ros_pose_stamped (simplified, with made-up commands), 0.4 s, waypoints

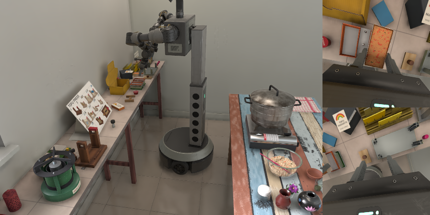R 447 -300 1003, 34 0 -94, 0 -100 0, 60. L 458 -31 918, 35 4 -94, 13 -99 0, 52. Base. Camera -538 2156 1794, 30 -83 -46, -95 -32 -4
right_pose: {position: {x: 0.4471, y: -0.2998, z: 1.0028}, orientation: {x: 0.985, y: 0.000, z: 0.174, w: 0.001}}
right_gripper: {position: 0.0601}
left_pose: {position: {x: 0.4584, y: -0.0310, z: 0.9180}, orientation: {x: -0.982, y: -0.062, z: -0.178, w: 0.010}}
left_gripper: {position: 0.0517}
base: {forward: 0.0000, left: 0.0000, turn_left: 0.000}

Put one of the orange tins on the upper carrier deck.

right_pose: {position: {x: 0.4470, y: -0.2995, z: 1.0030}, orientation: {x: 0.985, y: 0.000, z: 0.174, w: 0.001}}
left_pose: {position: {x: 0.4585, y: -0.0305, z: 0.8881}, orientation: {x: -0.981, y: -0.063, z: -0.181, w: 0.012}}
left_gripper: {position: 0.0459}
base: {forward: 0.0002, left: 0.0000, turn_left: 0.000}
